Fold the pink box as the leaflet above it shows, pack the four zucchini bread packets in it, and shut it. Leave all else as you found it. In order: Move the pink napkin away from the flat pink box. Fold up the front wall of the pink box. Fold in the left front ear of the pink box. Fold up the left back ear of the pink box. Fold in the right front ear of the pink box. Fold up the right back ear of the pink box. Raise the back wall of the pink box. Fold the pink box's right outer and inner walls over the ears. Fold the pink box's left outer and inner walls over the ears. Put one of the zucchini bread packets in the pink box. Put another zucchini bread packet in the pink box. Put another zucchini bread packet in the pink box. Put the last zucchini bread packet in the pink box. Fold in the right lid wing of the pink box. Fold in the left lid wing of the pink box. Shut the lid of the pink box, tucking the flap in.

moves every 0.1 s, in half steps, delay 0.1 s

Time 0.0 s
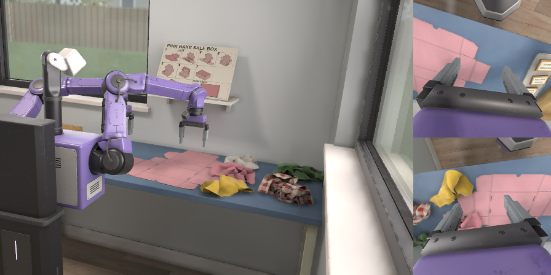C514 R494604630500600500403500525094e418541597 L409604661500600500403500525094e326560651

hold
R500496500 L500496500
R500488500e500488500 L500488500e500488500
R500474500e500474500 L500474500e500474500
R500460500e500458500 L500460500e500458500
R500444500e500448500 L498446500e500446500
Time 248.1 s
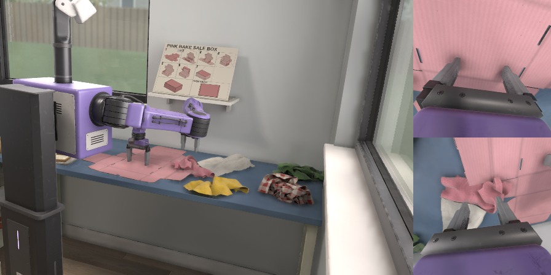C514 R491624678499599515408493539060e497571587 L425653696500600500408500540094e344579688

hold
hold
hold
hold
hold
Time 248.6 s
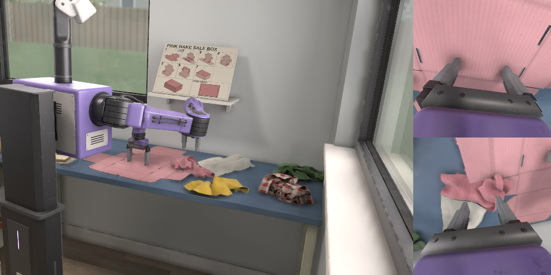C514 R492624679499599515408493540060e497571587 L425653696500600500408500540094e344579688

hold
R501504504
hold
hold
R501502504
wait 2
R518514502500510498500
R537528501499520496500
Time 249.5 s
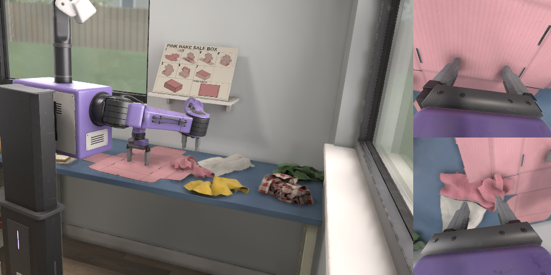C514 R492624679500599515409493540060e496571587 L425653696500600500408500540094e344579688

R566548498500536492500
R587562497500548490500
R602572496503556488500e496524499
R606578495503558486500
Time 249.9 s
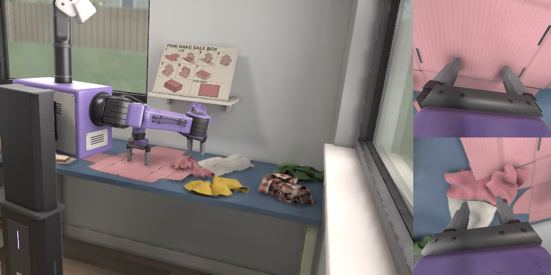C514 R503632679507599515419497558060e496573587 L425653696500600500408500540094e344579688

R592582496503552488500
R573582497502540490500
R546580497501526494500
R525576500
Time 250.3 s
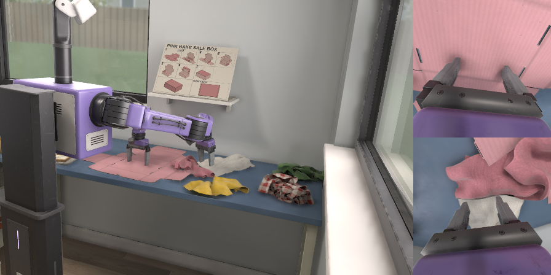C514 R515644678515598513435500576060e495577589 L425653696500600500408500540094e344579688

R510564500
R504548501500502498487
R501530502
R500518502
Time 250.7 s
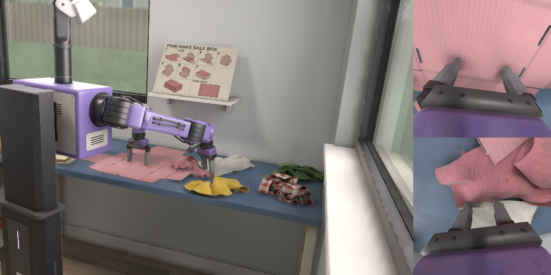C514 R517652678517598513437500577047e493579590 L425653696500600500408500540094e344579688

hold
R500508502500500502490
R500508502500500502490
R500508502500500502497
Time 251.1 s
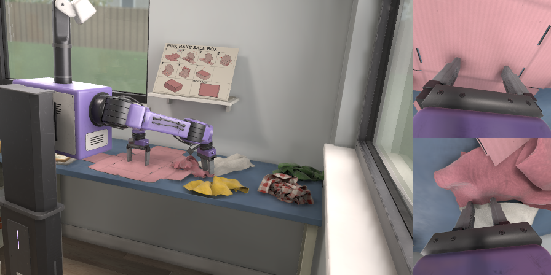C514 R517652678517598513437501577037e493579591 L425653696500600501408500540094e344579688

hold
hold
hold
R501508502500500500490
hold
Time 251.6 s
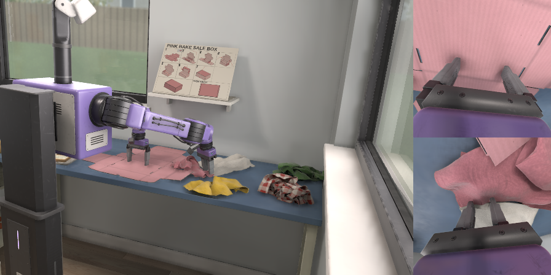C514 R517652678517598513437501577025e493579591 L425653696500600501408500540094e344579688

R501508502500500500497
hold
R500508502500500502490
hold
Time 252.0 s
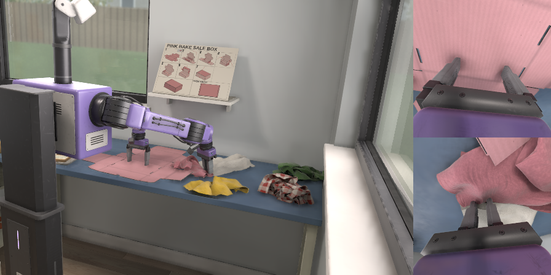C514 R517652678517598513437501577013e493579591 L425653696500600501408500540094e344579688

R500508502500500502497
hold
R500508502500500500495
R500508502500500500495
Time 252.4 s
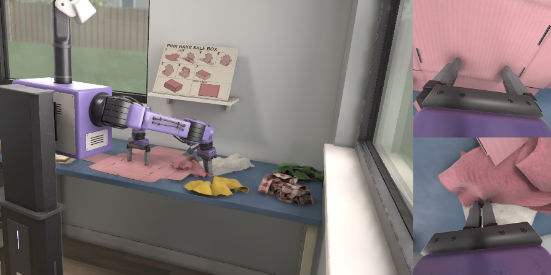C514 R517652678517598513437501578002e493579591 L425653696500600501408500540094e344579688

hold
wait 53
R503502503e498508500
R509494504502500499500
R515482508
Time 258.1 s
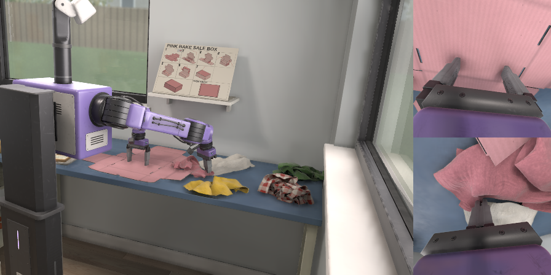C514 R517652678517598513437501578002e493580591 L425653696500600500408500540094e344579688

R522470511505500495500
R531464516508498492500
R540466520509498488500
R550472522512498486500
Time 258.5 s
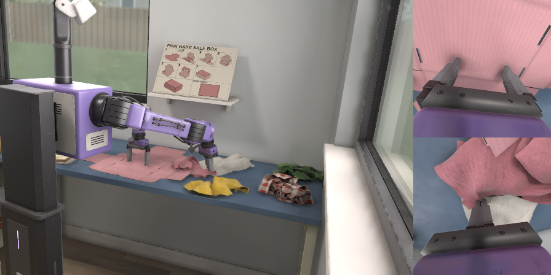C514 R520648679520597516437500577002e494578590 L425653696500600500408500540094e344579688

R554476525512498484500
R550480524512498484500
R540484520509498488500
R528492513506498491500
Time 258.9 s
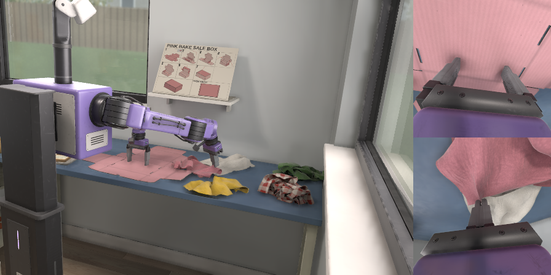C514 R527644682527594522436501577002e494577591 L425653696500600500408500540094e344579688

R517496508
hold
hold
hold
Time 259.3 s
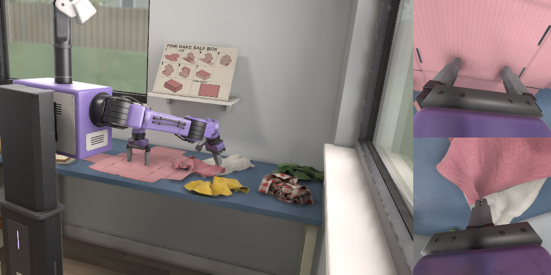C514 R530643683529593524435501576002e494577591 L425653696500600500408500540094e344579688

hold
R509502504502500499500
R519500507505500495500
R535500508508500492500e499508496
R547498509509500488500
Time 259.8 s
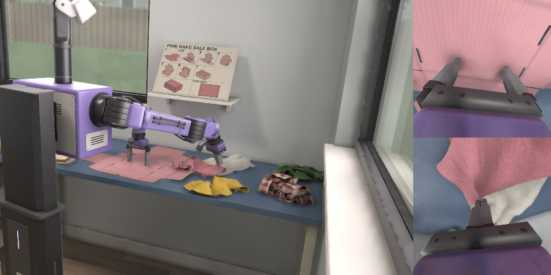C514 R532643684531592526435500576002e494577590 L425653696500600500408500540094e344579688

R557496512512500484500
R559496512512500482500
R561494513514500483500
R561494511514500483500
